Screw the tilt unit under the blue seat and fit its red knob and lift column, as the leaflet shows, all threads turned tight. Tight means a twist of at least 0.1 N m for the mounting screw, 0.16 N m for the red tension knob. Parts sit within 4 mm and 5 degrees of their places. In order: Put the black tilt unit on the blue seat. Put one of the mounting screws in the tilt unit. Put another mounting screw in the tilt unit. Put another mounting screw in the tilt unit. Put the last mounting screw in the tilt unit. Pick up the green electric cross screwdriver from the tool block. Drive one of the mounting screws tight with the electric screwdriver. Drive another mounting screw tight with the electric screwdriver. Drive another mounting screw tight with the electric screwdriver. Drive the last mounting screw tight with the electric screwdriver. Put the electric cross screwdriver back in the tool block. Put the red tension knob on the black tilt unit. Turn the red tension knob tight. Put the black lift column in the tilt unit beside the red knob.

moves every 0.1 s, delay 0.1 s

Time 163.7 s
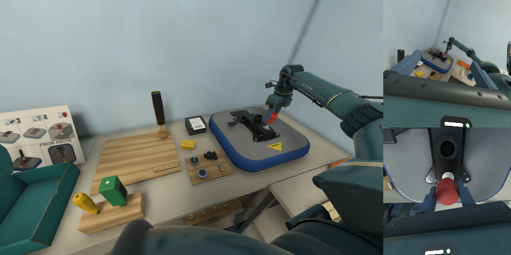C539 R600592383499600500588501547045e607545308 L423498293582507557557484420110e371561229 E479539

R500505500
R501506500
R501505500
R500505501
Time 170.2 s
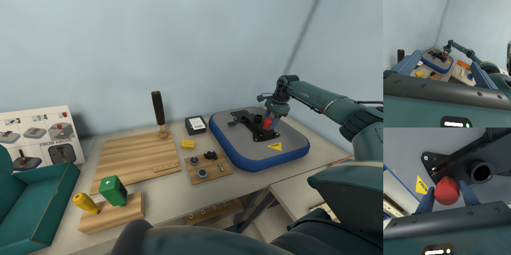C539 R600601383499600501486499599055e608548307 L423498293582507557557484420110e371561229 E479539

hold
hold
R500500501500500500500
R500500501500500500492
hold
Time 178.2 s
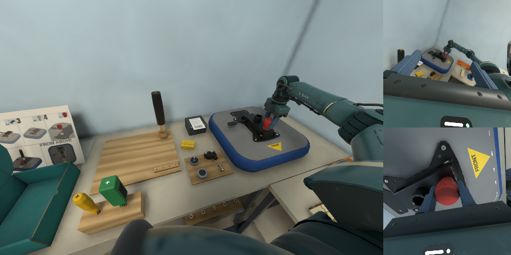C539 R600602383499600501495501400045e608549307 L423498293582507557557484420110e371561229 E479539

R500500500500559499500
R500500500500560499500
R500500500500556499510
R500500501500535499500
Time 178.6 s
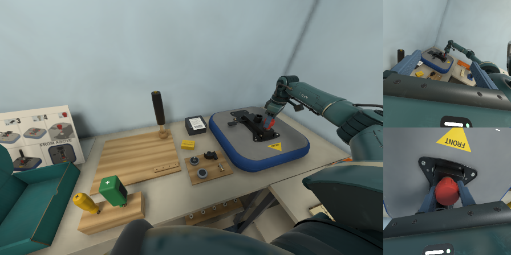C539 R600602383499600501419500441045e607550307 L423498293582507557557484420110e371561229 E479539

R500500501500508500500
R500500500500478500500
R500500500500455500500
R500500500500445501500
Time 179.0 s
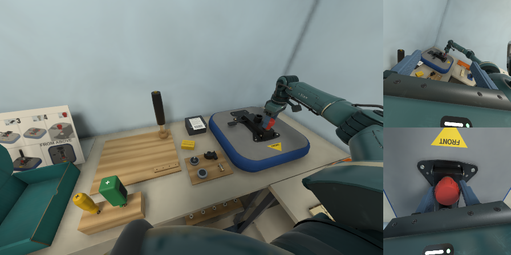C539 R600602383500600501429500430055e607550307 L423498293582507557557484420110e371561229 E479539

R500500500499443501500
R500500500500443500500e501496500
R500500500500443500500
R500500499500443501500
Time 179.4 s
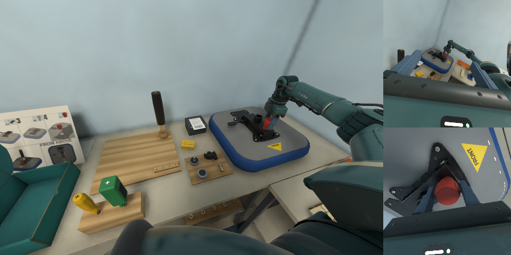C539 R600602383500600501496501400055e607549307 L423498293582507557557484420110e372561229 E479539

R500500500499443501500
R500500500499443500500
R500500500500443500500
R500500500500443501500
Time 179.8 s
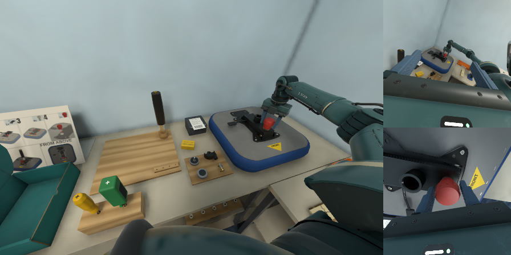C539 R600602383500600500580501440055e607549307 L423498293582507557557484420110e372561229 E479539

R500500500500443501500
R500500500500443501500
R500500500500443500500
R500500500500443500500
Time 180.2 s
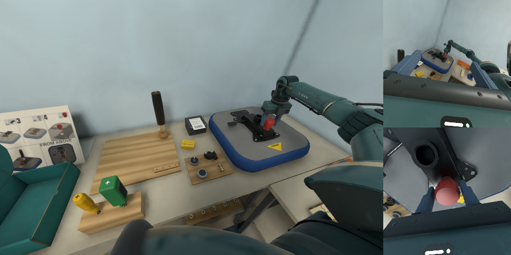C539 R600602383499600501599501511055e607549307 L423498293582507557557484420110e372561229 E479539

R500500500499443500500
R500500500499443501500
R500500500499443501500
R500500500500443501500
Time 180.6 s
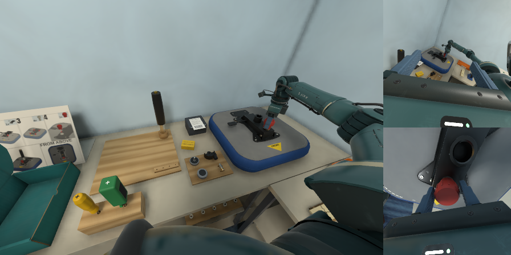C539 R600602383499600500557500582055e607549307 L423498293582507557557484420110e371561229 E479539

R500500500500443501500
R500500500500443500500
R500500500500447500485
R500500500499467500500
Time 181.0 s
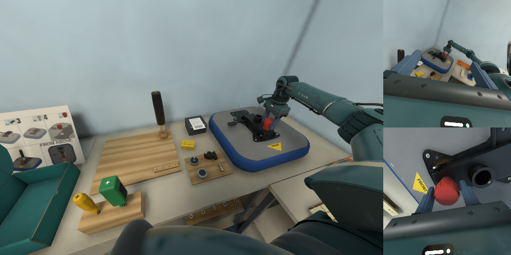C539 R600602383500600501475499597054e607549307 L423498293582507557557484420110e371561229 E479539

hold
R500500500500499500500
R500500500500500500491
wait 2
R500500501500524500500e500495500
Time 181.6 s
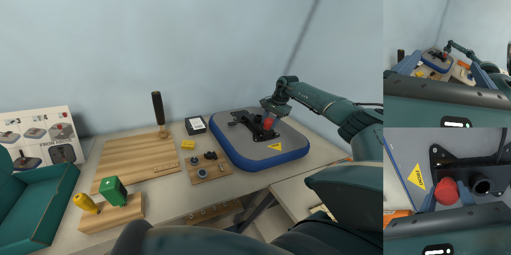C539 R600602383500600501457499590045e607549307 L423498293582507557557484420110e371561229 E479539

R500500501500549500500
R500500500500557499500
R500500500501557499500
R500500500501557499500
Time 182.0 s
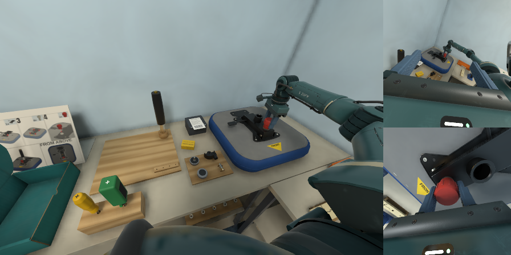C539 R600602383499600500513500599045e607547307 L423498293582507557557484420110e371561229 E479539

R500500500500558499500
R500500500500558499500
R500500500501555499500
R500500500500541498500
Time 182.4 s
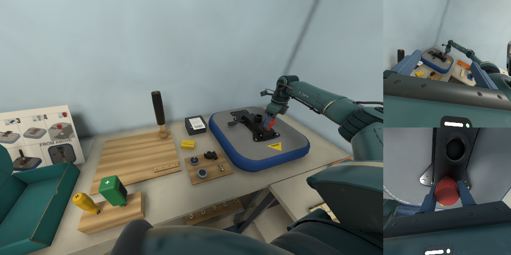C539 R600602383498600500584501554045e607548307 L423498293582507557557484420110e371561229 E479539

R500500500500527498500
R500500500500521499500
R500500500500519499500
R500500500500519498500
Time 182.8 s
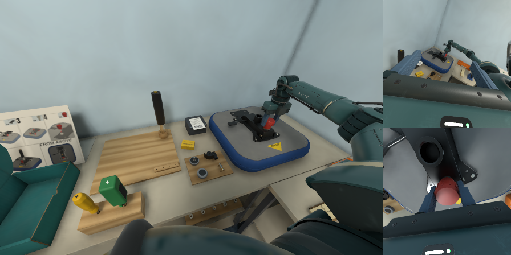C539 R600602383498600500600502508045e607548307 L423498293582507557557484420110e371561229 E479539

R500500500500522498500
R500500500500535498500
R500500500500549498500
R500500500500556498500
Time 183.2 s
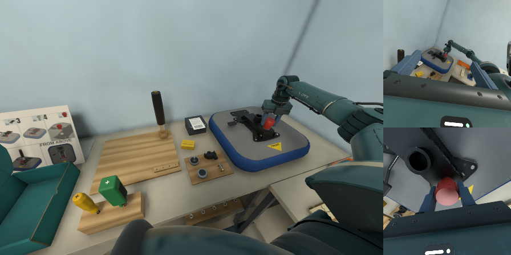C539 R600602383498600500595502470045e607549307 L423498293582507557557484420110e371561229 E479539

R500500500500557498500
R500500500500557498500
R500500500499557498500
R500500500499558498500
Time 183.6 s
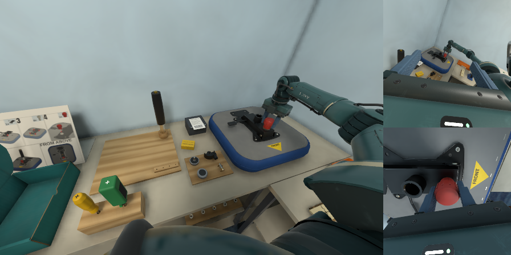C539 R600602383498600501530502405045e608549307 L423498293582507557557484420110e371561229 E479539

R500500500499558498500
R500500500499558499500
R499500500499558500500e498497503
R499500500500557500500
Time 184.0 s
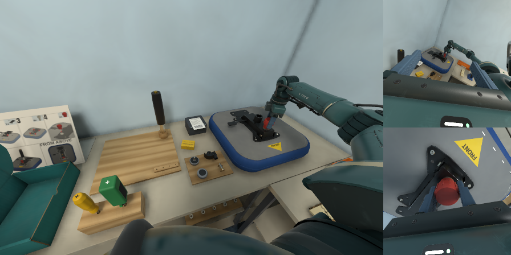C539 R600602383499600501456501410045e608550307 L423498293582507557557484420110e371561229 E479539

R500500500500553500510
R500500501500534500500
R500500500499509500500
R500500500499478500500
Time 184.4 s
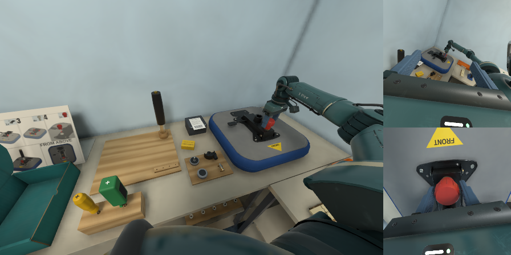C539 R600602383499600501408500461055e607549307 L423498293582507557557484420110e372561229 E479539

R500500500500454500500
R500500500500443500500
R500501499500442500500
R500500500499442501500
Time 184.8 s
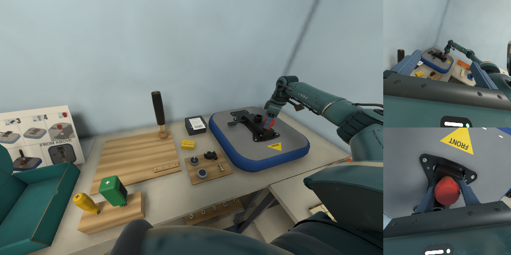C539 R600602383500600501452500412055e607549307 L423498293582507557557484420110e371561229 E479539

R501500500499442501500
R500500500500442501500
R500500500500442500500
R500500500500441500500
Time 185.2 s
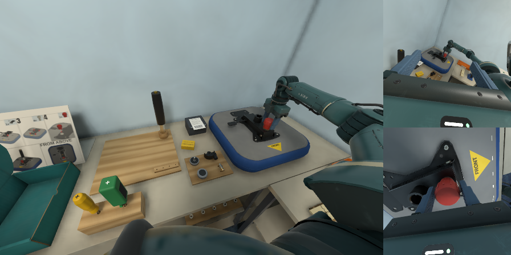C539 R600602383499600500526501403055e607549307 L423498293582507557557484420110e372561229 E479539

R500500500500441501500
R500500500499442501500
R500500500500442500500
R500500500500442500500
